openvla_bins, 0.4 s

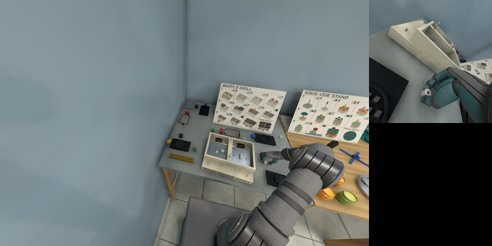R 478 231 727, 0 70 71, -84 -39 39, 10, tips 12 25 104, 20 48 106, 5 49 105. Base. Camera 694, 0 -70 -71

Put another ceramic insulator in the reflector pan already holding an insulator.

128 88 88 128 144 144 0 128 128 128 128 128 128 128 128 128 128 128 128
